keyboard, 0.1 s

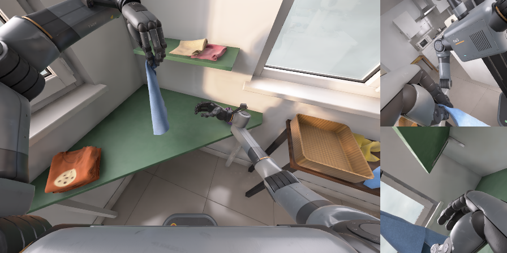R 51 424 445, -86 -18 -48, -49 0 87, 34, tips 16 21 123, 26 72 125, 6 72 125, -15 72 121. L -112 165 390, 17 97 -19, -67 25 70, 0, tips 10 -40 123, 23 -45 123, 6 -52 127, -13 -48 121. Base. Head 0 50. Camera 1398, 0 77 64, 100 0 0

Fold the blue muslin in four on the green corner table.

R> x1 L> r1 k1 l1
